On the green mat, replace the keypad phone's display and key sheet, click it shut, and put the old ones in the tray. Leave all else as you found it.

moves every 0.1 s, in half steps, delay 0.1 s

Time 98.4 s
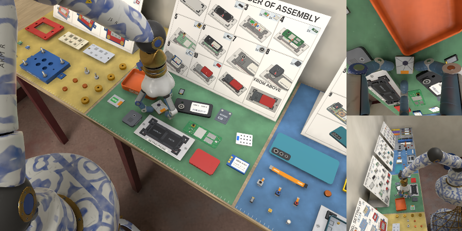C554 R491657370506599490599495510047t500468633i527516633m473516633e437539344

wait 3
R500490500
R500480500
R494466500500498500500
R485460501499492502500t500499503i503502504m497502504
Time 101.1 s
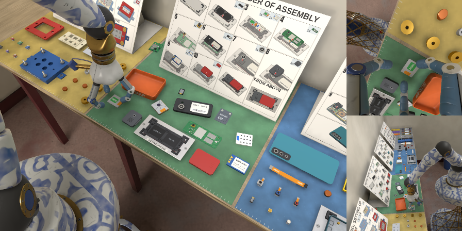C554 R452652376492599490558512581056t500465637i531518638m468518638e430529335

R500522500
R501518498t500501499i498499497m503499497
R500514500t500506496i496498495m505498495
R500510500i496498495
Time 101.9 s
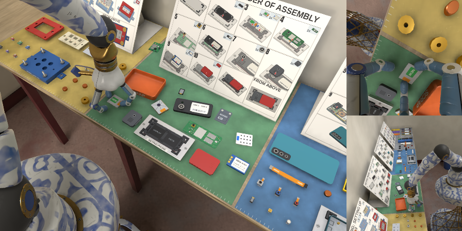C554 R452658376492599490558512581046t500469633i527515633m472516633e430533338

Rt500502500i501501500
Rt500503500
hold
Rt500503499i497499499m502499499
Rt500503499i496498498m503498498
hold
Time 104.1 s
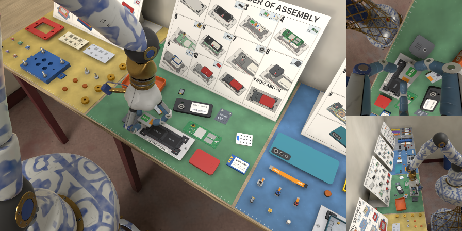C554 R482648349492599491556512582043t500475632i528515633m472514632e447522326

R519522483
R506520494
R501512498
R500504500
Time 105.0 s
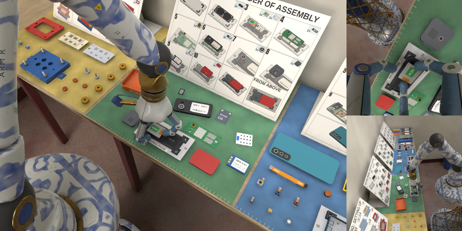C554 R486653346493599490555512583043t500475632i528515633m472514632e450525329

R500510500
R501506498
hold
R500500500t500498502i499501502m502501501
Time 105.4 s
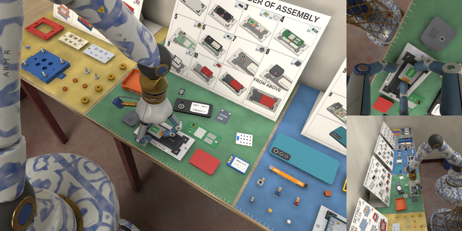C554 R486655347493599490555512583042t500475632i527515631m472514632e451526330

R500498500t500493505i502502505m499502504
R500496500t500490505i504504506m496504505
R500494500i505504506m496503505
Ri506505505
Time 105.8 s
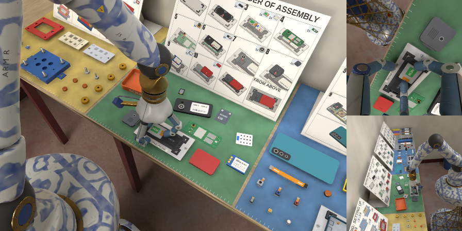C554 R486654347493599490555512583047t500469636i527515634m471516635e451525330

Ri507505504m499501501
Ri507505504
Ri508505504
Ri509506504
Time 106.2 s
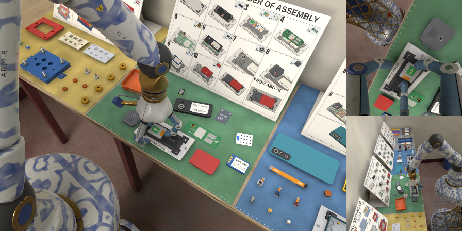C554 R486654346493599490555512583053t500465637i528516636m469518638e451525329

Rt500499501i510506504
R499502502i510507504
Ri511507504
Ri511508504
Ri512508504
Ri512508504
R497502501i513508504
R497492501i513509504
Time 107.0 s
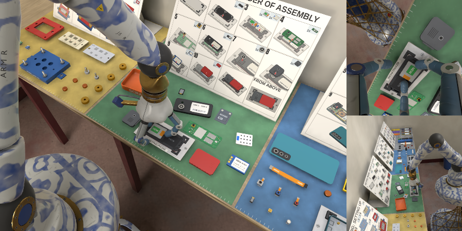C554 R486653346492599490555512583055t500464638i529517637m469518638e451525329

R497482501
R501480498496508499500i502501500
R503482492491520495500i493495498
R504488489486536491500i491494497
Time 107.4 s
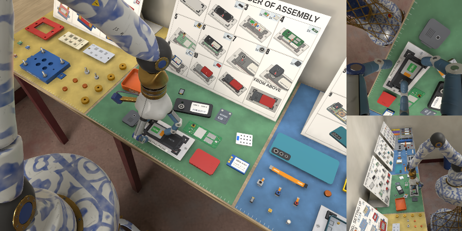C554 R486650346493599488560514579062t500464638i539523640m469518638e448523328

R505492485483548488500
R506496483482550485500
R505498485483546483500e460524530
R503502491488534487500e469522527
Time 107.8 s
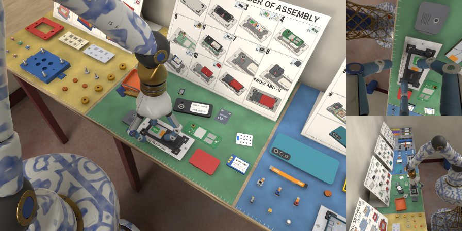C554 R487649343497598479582515555057t500464638i532519638m469518638e443525331

R502506494492520493500
R501510496497510497500
R501514498
R498514499
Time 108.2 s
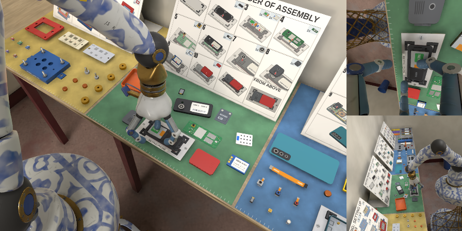C554 R488650341498597475590513542057t500464638i532519638m469518638e439529335

R500514500
R501508498
R499504497i500500501
hold
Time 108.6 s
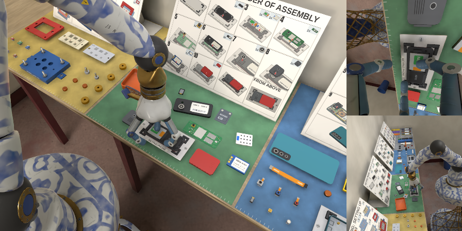C554 R488652341498597475590512542056t500464638i531518637m469518638e440530336

R499502497
Ri502500502
hold
Ri502501502
hold
Ri503501502
R499498497
R499490497
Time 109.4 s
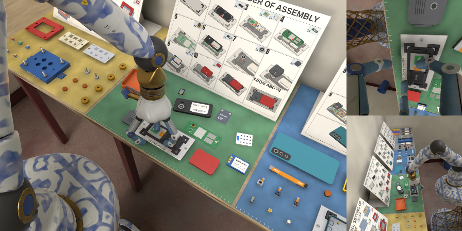C554 R488652341498597475590512542056t500464638i530518637m469518638e440530336

R501480498i503501502
R500472500i501500500
R500474500i499500499
R500482500
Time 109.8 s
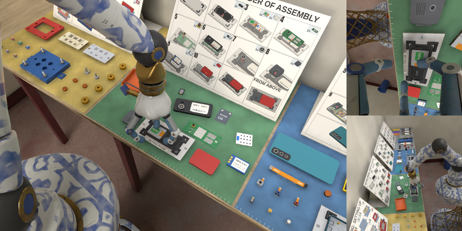C554 R487647341498597475590513542057t500464638i533518639m469518638e438527333

hold
hold
hold
R511498500500498500500t500503496i496498495m504498495
R523498500503496499500t500504497i497498499m502498499
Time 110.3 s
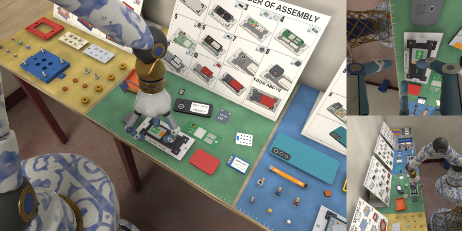C554 R488646341498597475590513542057t500464638i532518638m469518638e439527333

R546500501504492499500t500502499i497498499m503498499
R567502502507488498500t500501499i499499498m501499498
R589504501509486499500t500501500i499499499m501499499
R601502502510484497500t500500501i498499498m502499498
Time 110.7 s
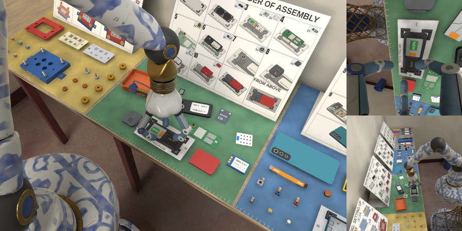C554 R497646341500597477587511547050t500467636i528516636m472516636e444527333

R608502502512482496500t500500499i500500498m500500498
R609502502512480496500t500500499i499500499m501500499e566518498
R609502502510480495500t500502498i498499499m502499499
R609504502511482493500t500500499i500501500m500500499
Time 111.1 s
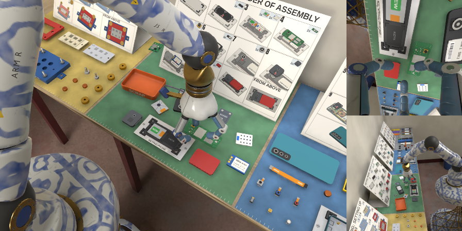C554 R522647342504599486579505560047t500468634i527516633m473516633e462532333

R609502502511482493500
R605502503511482493500m498501500
R590508502510484495500t500500499i501500499
R573512502508486494500
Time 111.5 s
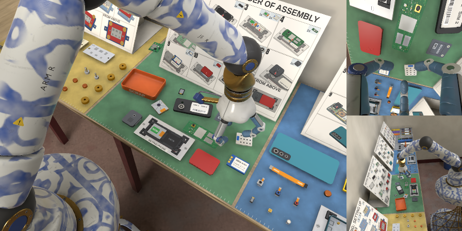C554 R542647343509599493572499569047t500468634i527516633m473515632e474536331

R546516501506492496500
R521520501503496497500
hold
R500504500
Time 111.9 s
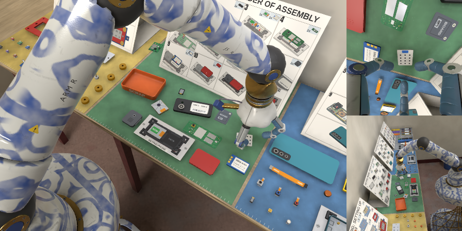C554 R553651343511599497567495574048t500468633i528516632m472516633e482541329

hold
hold
R499506502
R499514504
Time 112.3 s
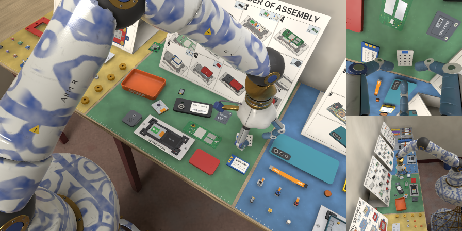C554 R553651343512599497567494574048t500468633i528516632m472516633e482541329

R499520504
R499520502
R500518500
R500516500t500502500i498499500m502499500
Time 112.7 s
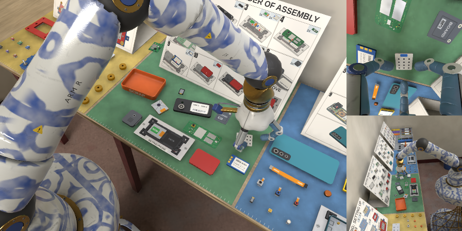C554 R553655343512599497567494574048t500468633i528516632m472516633e483543330

R500510500t500504500i496498500m504498500
R500504500t500504500
Ri496498500m504497500
Rt500502500i499499500m504497500
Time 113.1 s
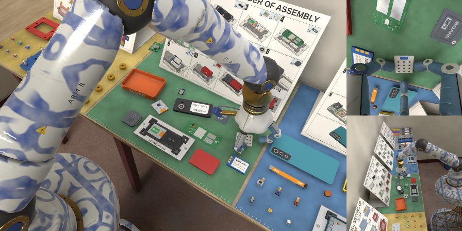C554 R553658343512599497567494574042t500471633i525515632m475515633e484544331

Ri501500500m504497500
Rt500504499i497498499m502499499
Ri497497498
Ri496497498
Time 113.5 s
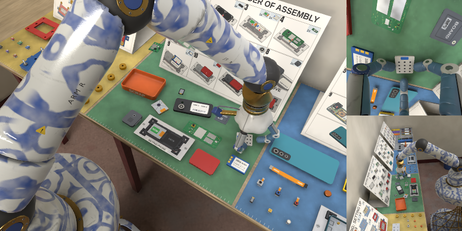C554 R553657343512599497567494574038t500472633i525515633m479512633e484544330

Rm501500499
hold
hold
R500492500
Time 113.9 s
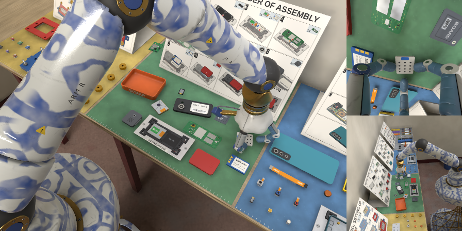C554 R553657343512599497567494574037t500473633i524516633m479512631e484544331

R498484499
R492472499
R482464498500504500500
R463470498500508500500
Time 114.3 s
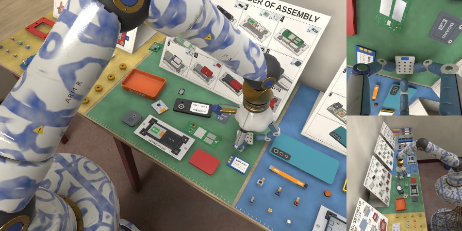C554 R552654343512599497567494574037t500473633i524516633m480512631e482542330

R444482497500512500500
R425492497499516502500e446470509
R413494495499520502500
R406494495500520500500
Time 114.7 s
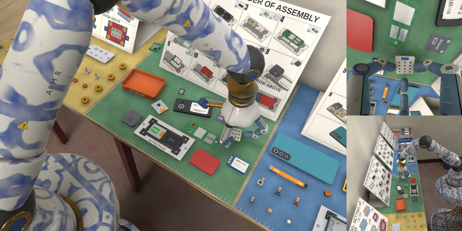C554 R538650343511599497574494567037t500473633i524516633m480512631e470533330

R405492492500520500500
R405492492499520502500
R406494495497520501500
R413496495497520501500
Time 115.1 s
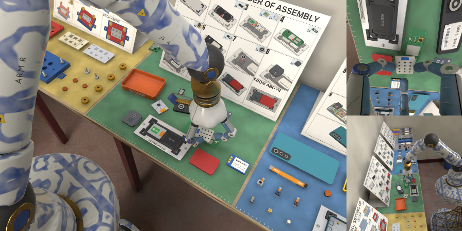C554 R518648341511599495583493555037t500473633i524516633m480512631e456526329

R421500496499518502500
R440510496499512502500
R458520498499508502500
R479524499
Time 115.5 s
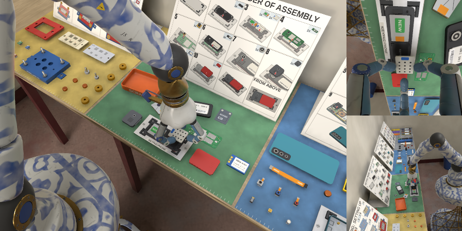C554 R504649340511599494589493546037t500473633i524516633m480512631e449524328

R492520499499502502500
R498510499
hold
R500500500
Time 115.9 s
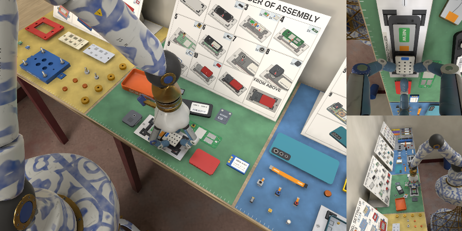C554 R501653340510599493590494544037t500473633i524516633m480512631e449525330

hold
hold
R500504500500498500500
R498508499
R498512499500498500500t500503498i498495499
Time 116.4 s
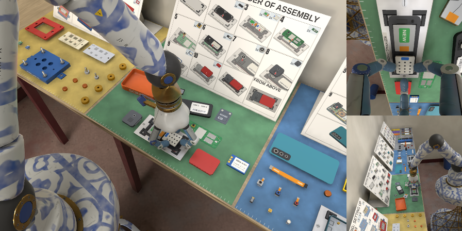C554 R501654340510599493589494545037t500473633i524516633m480512631e450526330

R500510500
R500506500
R500502500i498497499
Rt500501500i499499500
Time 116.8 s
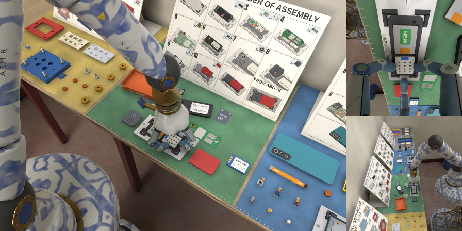C554 R501655340510599493589494545037t500472633i525515633m480512631e451526331

Rt500499500i500501500
Ri501501500m499501500
Rt500497500i502501500m498501500
Rt500497500i503502500m497502500
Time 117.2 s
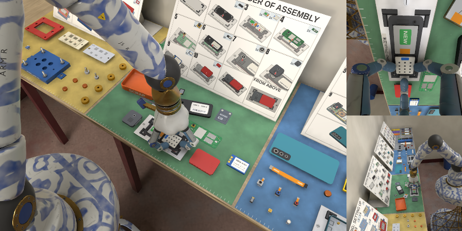C554 R501655340510599493589494545038t500472633i524516633m480512631e451526331

Rt500496500i504502502m496502500
Ri504502502
hold
Ri504502502
